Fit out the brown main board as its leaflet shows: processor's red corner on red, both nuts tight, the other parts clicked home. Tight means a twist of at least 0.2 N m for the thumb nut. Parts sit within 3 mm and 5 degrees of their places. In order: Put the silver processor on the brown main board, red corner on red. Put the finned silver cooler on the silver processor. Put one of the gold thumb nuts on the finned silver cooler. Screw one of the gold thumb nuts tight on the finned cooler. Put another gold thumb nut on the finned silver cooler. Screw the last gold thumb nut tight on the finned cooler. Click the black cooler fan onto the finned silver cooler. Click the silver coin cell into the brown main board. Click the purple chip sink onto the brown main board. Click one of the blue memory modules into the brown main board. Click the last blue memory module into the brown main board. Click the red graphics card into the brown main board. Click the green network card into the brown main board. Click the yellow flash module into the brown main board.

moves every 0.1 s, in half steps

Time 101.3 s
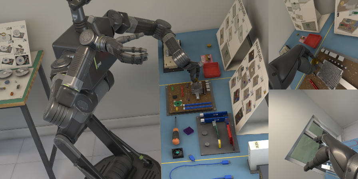C536 R480695586600499506506505400096t515488623i521606624m504606625r487607622l472604602e392743563 L533843726500600499445499416011t515471624i515436625m506455563r490458556l478458551e495790780

L500508500
L500506500
L498506501
L499504503
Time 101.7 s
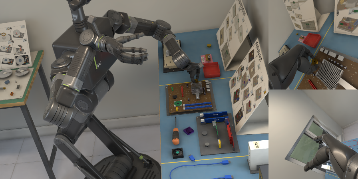C536 R480695586600499506506505400096t515488623i521606624m504606625r487607622l472604602e392743563 L533845726500600499445499416011t515471624i515436625m506455563r490458556l478458551e494791780

L501504502
hold
hold
hold
L501500502500508500500t501488497i502512496r500499500
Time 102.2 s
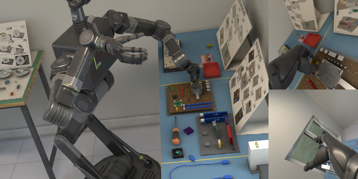C536 R480695586600499506506505400096t515488623i521606624m504606625r487607622l472604602e392743562 L533845726500600499445499417012t515472624i515436625m506455562r490458556l478458551e494791780

L498500501500520500500t501486497i502513496
L501500502500546500500
L501500502499572498500
L501500502499594498500
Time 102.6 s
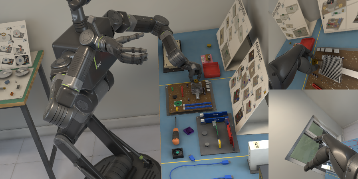C536 R480695586600499506506505400096t515488623i521606624m504606625r487607622l472604602e392743563 L533845726500600499422500437012t515472624i515437625m506455562r490457556l478458551e493787786

L499500503499608498500e472432583
L499500503499616498500
L499500503499616498500
L498500501500608500500
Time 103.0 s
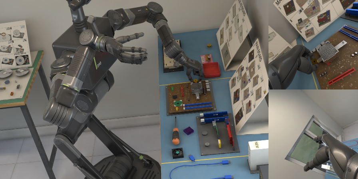C536 R480694586600499506506505400096t515488623i521606624m504606625r487607622l472604602e392743563 L533845726500600500402500520011t516471624i515436625m506455562r490457556l478458551e486773802

L498502501498600501500e481444536
L499502503498586501500
L499500503497570499500
L501502502497560499500t498488497
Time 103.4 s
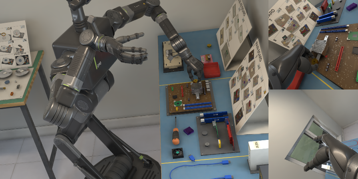C536 R480695586600499506506505400096t515488623i521606624m504606625r487607622l472604602e392743563 L533845726500600499429500570011t516471624i515436625m506455562r490457556l478458551e484764807

L501500502498554501500t499491497i502510497
L501500502500542500500t500498499i501503499
L501500502499526498500t500501500i500499500
L501500502500506500500t500502500i500499500
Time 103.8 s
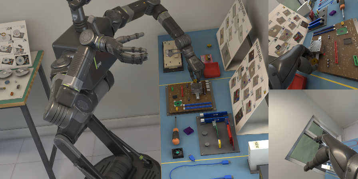C536 R480695586600499506506505400096t515488623i521606624m504606625r487607622l472604602e392743562 L533845726500600499449501586012t516472624i515434625m506455562r490457556l478458551e484763807

L500498500501486502500t500502500i500499500
L499498498501466502500t500503500i500498500
L499498498500452500500i500498500
L497498499500442500500
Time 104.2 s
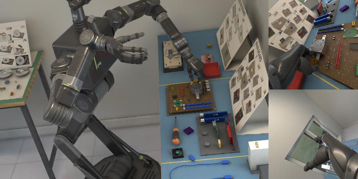C536 R480694586600499506506505400096t515488623i521606624m504606625r487607622l472604602e392743563 L533846727500600500429500570017t516474624i515431625m506455562r490457556l478458551e484763807

L499498498500430500500t500501500m500501504r500502503l500501503
L502498499500418500500t499501500m500502507r500501503
L504498498499408498500m500502507r500502506l501502506
L501498497500396500500m500500506r500501505l500501504
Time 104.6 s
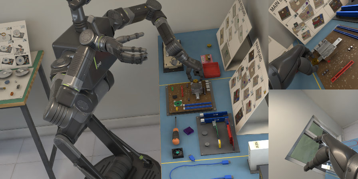C536 R480694586600499506506505400096t515488623i521606624m504606625r487607622l472604602e392743563 L533845727500600499402500518017t515475624i515431625m507457570r490459561l479460556e485770804

L499498498500388500500m500499505r500500504l500500503e537564434
L499500498501386502500m500500502r500500502l500500502
L501498497503388501500m500500502r500500502
L499500498504394503500
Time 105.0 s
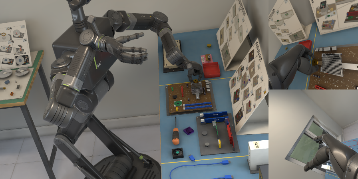C536 R480695586600499506506505400096t515488623i521606624m504606625r487607622l472604602e392743563 L533845727501600498419500442017t515476624i515431625m507457573r490459565l478460558e492783790

L497500499504412503500t500496500i500505500r500501502l501501502e523544429
L497500499502442504500
L497498499501474502500t500496500i500505500l500500501
L498498501500500500500t500499500i500501500
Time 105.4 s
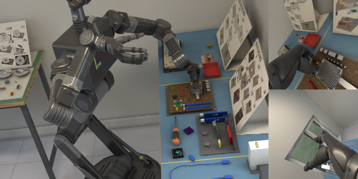C536 R480695586600499506506505400096t515488623i521606624m504606625r487607622l472604602e392743563 L533845726500600499444499417013t515473624i515435626m507457574r490460566l479461560e495790780

L498500501500526500500t501494498i501506498m500500499r500500498l500500499
L501500502500556500500t501489497i502511496m500500497r500500497l501500497
L501498502500584500500t501487496i502513496r500500497
L501498502499602498500t500487497m500500497r500500497l501500497
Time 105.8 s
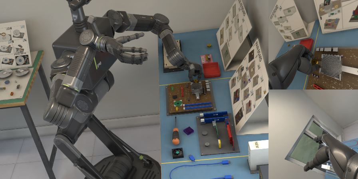C536 R480695586600499506506505400096t515488623i521606624m504606625r487607622l472604602e392743563 L533846726500600500413500450011t516472624i516437625m507457571r490460563l479461557e493785788

L498498501499612498500m500500497r500500497l501500497e469430582
L498498501499614498500m500500497r500500497
L499498503500612500500m500500497r500500497l500500498
L499498503498606501500
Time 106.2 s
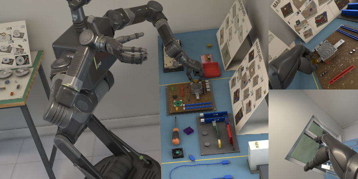C536 R480694586600499506506505400096t515488623i521606624m504606625r487607622l472604602e392743563 L533846726500600500404500526011t516472624i516436625m507457567r491460560l479461554e486772803

L499498503498598501500m500500497r500499497l500499498e481446533
L499498503497582499500
L501498502497566499500m500500497r499499498
L501498502497556499500m500499498r499499499l500499499
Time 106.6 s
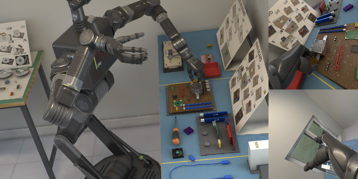C536 R480695586600499506506505400096t515488623i521606624m504606625r487607622l472604602e392743562 L533846726499600500432500573010t516471624i516436625m507456564r490459557l479460552e484764807

L501498502497548499500t500494498i501507498m500500499
L501498502497538499500t501500500i500501500m500500502r501500501l500500501
Lt500501500i500499500r501501501l500501501
L501498502500498500500t499502500i500499500m500500501
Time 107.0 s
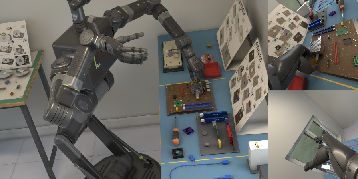C536 R480695586600499506506505400096t515488623i521606624m504606625r487607622l472604602e392743562 L533845726500600498449501586012t517472624i516434625m507456565r491459558l479460553e485762807

L500500500501478502500t499502500i500498500
L500500500501458502500t499502500
L499498498500448500500
L499498498500438500500m500500503r500500502l501500502
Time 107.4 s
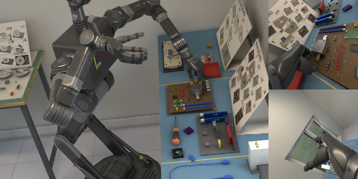C536 R480694586600499506506505400096t515488623i521606624m504606625r487607622l472604602e392743563 L533846727499600499426500567016t516474624i515432625m507456565r491460558l478460553e484763807

L499498498500426500500t499501500i500499500m500500506r500501503l501501503
L502498499500414500500m499500506r499499504l500501505
L502498499500402500500t499501500m499500505r499500504
L501498497502392499500m500500502l500500503e536558444
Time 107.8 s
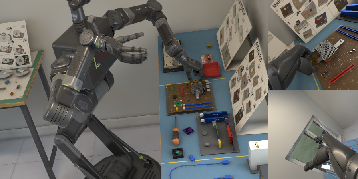C536 R480694586600499506506505400096t515488623i521606624m504606625r487607622l472604602e392743563 L533846727500600498400500510017t515475624i516431625m506457572r490460563l479461558e486771804

L499498498503388501500m500500502r500500502
L501498497503386501500r500500502l500500501
L499500498501388502500r500500502l500500501
L497500499501398502500t500501500i499502500m500500501
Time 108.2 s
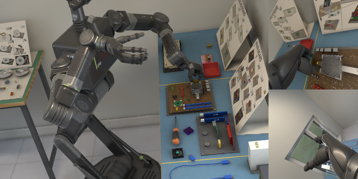C536 R480695586600499506506505400096t515488623i521606624m504606625r487607622l472604602e392743563 L533845726501600498423500436017t515476624i516431625m506457574r490460565l478461559e493784789

L497500499502424504500i499505500e520534439
L497500499502454504500i500505500
L498498501503478501500
L498500501t501494500i501504499m500500499l500500499
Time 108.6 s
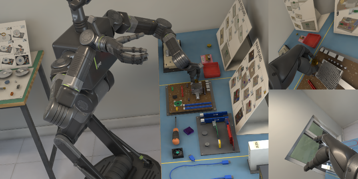C536 R480695586600499506506505400096t515488623i521606624m504606625r487607622l472604602e392743563 L533845727501600500446500416016t515476624i515435626m506457574r490460566l478461560e495789780

Lt501489498i501509497m500500497r500499498l501499498
Lt501487497i501511496r500500497l501500497
Lm500500497r500500497l501499497
Lt501489497i502511497m500500497r500500497
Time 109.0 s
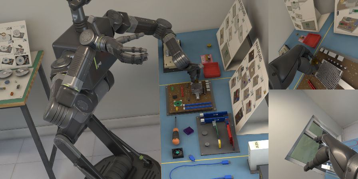C536 R480695586600499506506505400096t515488623i521606624m504606625r487607622l472604602e392743563 L533846726500600500445500416011t515473624i515437625m506457570r490460563l479460556e496789779

L498498501500504500500m500500497r500500497l500500498
L498498501500510500500m500500497r500500497l500500498
L498498501500526500500
L498498501498554501500t500489498i501512497m500500497r500499497l500499498
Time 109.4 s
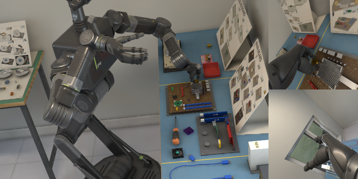C536 R480695586600499506506505400096t515488623i521606624m504606625r487607622l472604602e392743563 L533846726500600500435500424011t516472624i516437625m506457567r490460560l479460554e495788781

L501498502498580501500
L499498503499600498500t500488497i502513496m500500497l500499498
L498498501499610498500m500499498r499499498l500499498
L498498501499616498500m500499498e465426578
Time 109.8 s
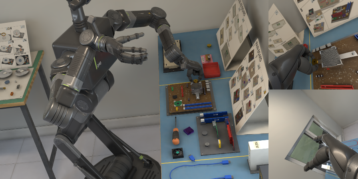C536 R480695586600499506506505400096t515488623i521606624m504606625r487607622l472604602e392743562 L533845726500600500401500486011t516473624i516437625m507456564r490459557l478459551e490779795

L498498501499614498500m500499499r500499499
L499498503497604499500
L499500503498598501500t499488497r500498499
L499498503498582501500
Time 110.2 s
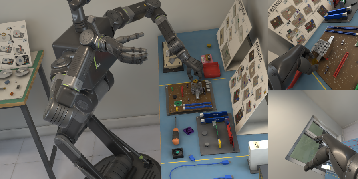C536 R480695586600499506506505400096t515488623i521606624m504606625r487607622l472604602e392743562 L533846726500600500417500556011t516472624i516436625m507455563r490457556l478458551e485766806

L499498503497566499500
L499500503498558501500
L501498502500550500500t499494499i501508498e508482498
L503498501499538498500t500499500i500501500
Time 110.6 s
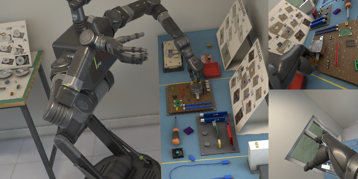C536 R480695586600499506506505400096t515488623i521606624m504606625r487607622l472604602e392743562 L533845726500600499442500581011t516472624i516436625m507455563r490457555l478458551e485762807

L501498502499520498500t500501500i500499500
L501500502500500500500t500501500i500498500
L499500503501480502500t500502500i500498500
L498500501501460502500t500503500i500498500
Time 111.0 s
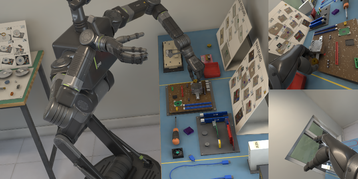C536 R480694586600499506506505400096t515488623i521606624m504606625r487607622l472604602e392743563 L533846727500600499441500581015t516474624i516433626m507455563r490457555l478458551e485762807

L500498500501448502500t500502500
L499498498500438500500
L499498498500428500500
L501498497500416500500i500499500m500501505r500502504l500501504
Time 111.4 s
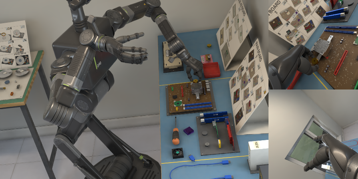C536 R480694586600499506506505400096t515488623i521606624m504606625r487607622l472604602e392743563 L533846727499600499411500546017t516475624i516432626m507455563r490457556l478458551e484765807

L503498496500404500500t499500500m500501506r500501504l500501503
L502498499500394500500m500501507r500503504
L500498500500386500500m500500506r500501505l501502503e538564432
L499500498503384501500m500500502r500501505l501502503
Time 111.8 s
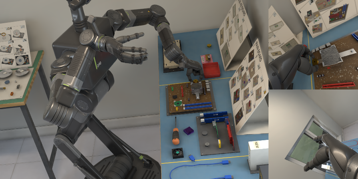C536 R480694586600499506506505400096t515488623i521606624m504606625r487607622l472604602e392743563 L533845727500600498404500472017t515475624i516431626m507457572r490460562l479461555e490776797

L499500498503390501500m500500502r500500504l501501503
L499500498504398503500t500499500i500502500m500500502r500500503l500500503e531552418
L497500499502422504500t500495500i500506500l500500503
L499498498501452502500t500498500
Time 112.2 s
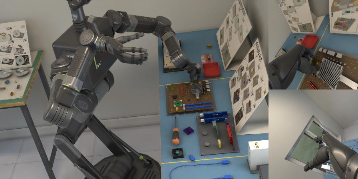C536 R480695586600499506506505400096t515488623i521606624m504606625r487607622l472604602e392743563 L533845726501600499437499423015t515474624i516433626m507457573r490460566l479461559e495787782

Li500502500
L498498501501504502500t500495499i500504498r500500499l500500499
L498498501500536500500t501489498i501509497m500500497r500500497l501500497
L500498500500566500500t501486497i502513496
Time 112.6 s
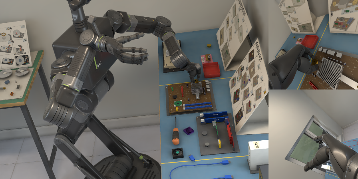C536 R480695586600499506506505400096t515488623i521606624m504606625r487607622l472604602e392743563 L533846726500600499436499423011t515472624i515436625m507457573r490460565l479461558e495787782

L500498500500592500500m500500497r500500497l501499497
L499498503499606498500t501486496i502514496m500500497r500500497e473436580
L499498503499612498500m500500497r500500497l500500498
L499498503499614498500i501513496m500500497r500500497l500500498
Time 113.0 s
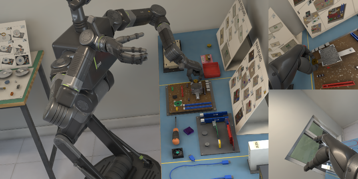C536 R480695586600499506506505400096t515488623i521606624m504606625r487607622l472604602e392743563 L533846726500600500401500484011t516472624i516437625m507457569r490460561l479460555e490776797

L498498501497610499500t499486496m500500497r500500497l500500498
L499498503498602501500
L499498503498590501500m500500497r500499498l500499498e485454526
L501498502497574499500
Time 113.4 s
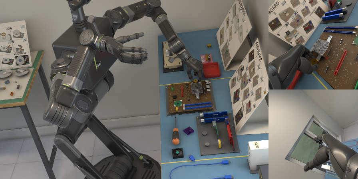C536 R480695586600499506506505400096t515488623i521606624m504606625r487607622l472604602e392743562 L533846726499600500420500560010t516471624i515436625m507456565r490459558l479460552e485765806

L501498502497562499500
L501498502499554498500t499489497i502513496m500499499r500499499l500499499
L502498504499544498500t500495499i501506499
L502498504498532501500t500501500i500499500m500500501r500500501l500500501
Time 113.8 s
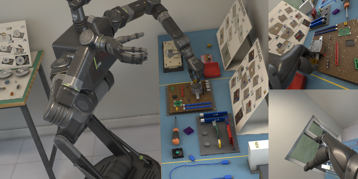C536 R480695586600499506506505400096t515488623i521606624m504606625r487607622l472604602e392743562 L533846726500600499446501584011t517471624i515435626m507456564r491458557l478459551e485762807

L501498502498514501500m500501501r500501501l500501501
L501498502500496500500t499502500i500499500
L500500500501474502500t499502500i500499500
L500500500501456502500t499503500i500498500
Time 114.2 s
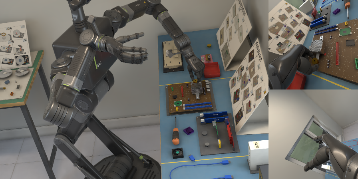C536 R480694586600499506506505400096t515488623i521606624m504606625r487607622l472604602e392743563 L533846727499600499439500579014t516474624i515433626m507457565r491459558l478460552e485761807

L499500498500448500500t500502500
L499498498500438500500
L499498498500424500500t500501500i500499500m500500505r500500502l501501503
L502498499500412500500t499501500m499500506r500501506l501501504
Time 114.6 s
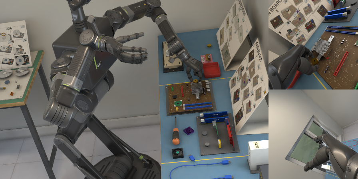C536 R480694586600499506506505400096t515488623i521606624m504606625r487607622l472604602e392743563 L533846727500600499409500542017t516475624i515431626m507457567r491459559l479460554e485765806

L502498499500402500500m499500506l500501503
L501498497500392500500m500500505l500500502e536556444
L501498497503386501500m500500502r499500502l500500502
L501498497503386501500m500500502
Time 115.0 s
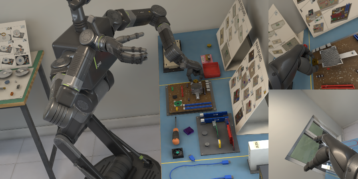C536 R480694586600499506506505400096t515488623i521606624m504606625r487607622l472604602e392743563 L533845727500600498405500468017t515476624i515430626m506457573r490460564l479461557e491776796

L497500499503392501500m500499502r500500502l500500502
L497500499501400502500t500498500i500503500l500500502e528548421
L497500499502426504500t500496500i500506500
L500498500502456504500t500496500i500506500
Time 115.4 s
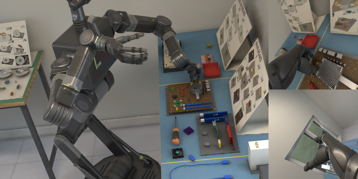C536 R480695586600499506506505400096t515488623i521606624m504606625r487607622l472604602e392743563 L533845726500600499441499419014t515474624i515434626m507456574r490460566l478461559e496786782

L498500501501480502500t500496500i500505500
Li500504499
Lt501492498i501508497m500500497r500499498l501500498
Lt501488497i502512496r500500497
Li502512496m500500497r500500497l501499497
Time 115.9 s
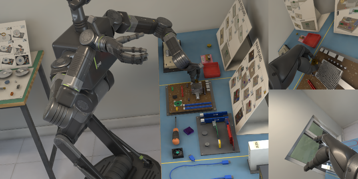C536 R480695586600499506506505400096t515488623i521606624m504606625r487607622l472604602e392743563 L533846726500600499445499416012t515473624i515437625m507456572r490460564l479461558e496787780

Lt501487496i502513496m500500497r500500497
L498498501500504500500t501486496m500500497r500500497l500500498
L498498501500510500500i502514496m500500497r500500497l500500498
L498498501500528500500m500500497r500500497l500500498
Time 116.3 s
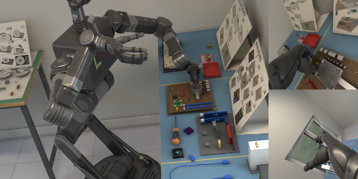C536 R480695586600499506506505400096t515488623i521606624m504606625r487607622l472604602e392743563 L533846726500600499443499418011t515472624i515437625m507456569r491460561l479460555e496787780

L498498501500558500500m500500497r500500497l500499498
L499498503500584500500m500500497r500499497l500499498
L499498503499602498500e475444575
L499498503499610498500m500500497l500499498
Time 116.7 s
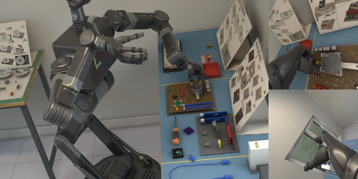C536 R480695586600499506506505400096t515488623i521606624m504606625r487607622l472604602e392743563 L533846726500600500409500459011t516472624i515437625m507456565r491459557l479459552e493780792

L499498503499614498500m500499498r499499499
L499498503499612498500
L498498501497604499500
L499498503498598501500r500498499e480448534
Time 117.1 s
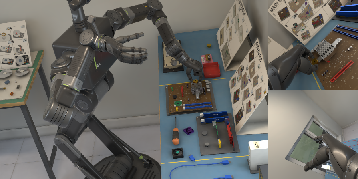C536 R480694586600499506506505400096t515488623i521606624m504606625r487607622l472604602e392743562 L533846726500600500407500536011t517472624i515437625m507455563r490459556l478458551e486768805

L499498503498580501500
L501498502497564499500
L501498502497554499500t498488497i503515495
L501498502497548499500t499493499i502509498
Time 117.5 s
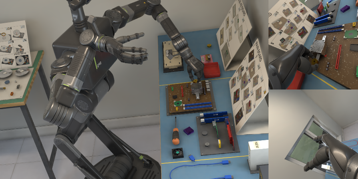C536 R480695586600499506506505400096t515488623i521606624m504606625r487607622l472604602e392743562 L533846726500600499435500576011t517471624i515436626m507455563r490457556l478458551e485762807

L501498502499538498500t500499500i500501500
L501498502500520500500t500501500i499499500
L501498502500500500500t500502500i499499500
L500500500501480502500t500502500i500499500
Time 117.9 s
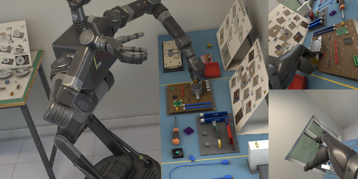C536 R480695586600499506506505400096t515488623i521606624m504606625r487607622l472604602e392743562 L533846727500600499448501585014t517473624i515434626m507455563r490457556l478458551e485761807

L498500501501462502500t500503500i500498500
L500500500500450500500t500501499i500498499
L499498498500442500500i500498499
L499498498500428500500r500500501
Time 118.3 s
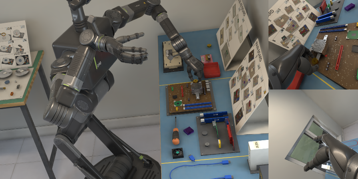C536 R480694586600499506506505400096t515488623i521606624m504606625r487607622l472604602e392743563 L533846727499600499424500565017t517474624i515431625m507455563r490457556l478458551e484763807

L501496497500416500500t499501500m500501505r500501502l500501501
L501498497500406500500t499501501m500502507r500502506l501502505
L501498497500394500500m499502508r500501504l500501504e536550449
L501500497500386500500t499501500m499500506r500503504l500501503
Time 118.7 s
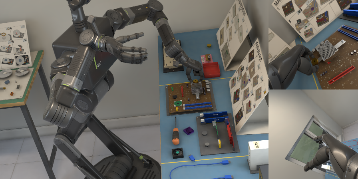C536 R480694586600499506506505400096t515488623i521606624m504606625r487607622l472604602e392743563 L533846727499600498400500504017t516475624i515430625m507457570r490459561l479460555e488771801

L502498499503384501500t499500500m500500502r500502504l500500502
L500500500504388503500m500499502
L497498499504396503500t500501500r500499503l501501504e531550419
L496500497501420502500t500496500i500504500r500499502
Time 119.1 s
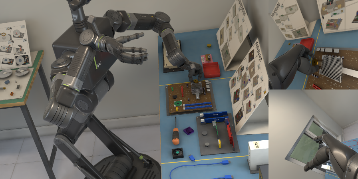C536 R480695586600499506506505400096t515488623i521606624m504606625r487607622l472604602e392743563 L533846727500600499427500432018t515476624i515430625m506457573r490461565l478461558e495783785

L499498498501450502500t500501500m500500501
Lt500501500i500504500
L498498501501502502500i500505500
L498500501500532500500t500499500i500501500
